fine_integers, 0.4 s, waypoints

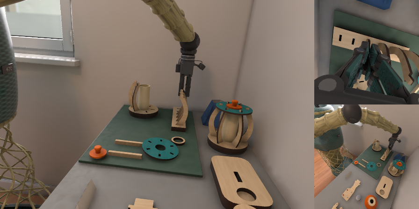R 848 189 144, 0 0 -100, -21 -98 0, 5. Camera 623 -708 389, 11 94 -32, 99 -9 7
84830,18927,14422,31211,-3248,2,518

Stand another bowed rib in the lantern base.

84765,18851,15180,31219,-3231,3,1
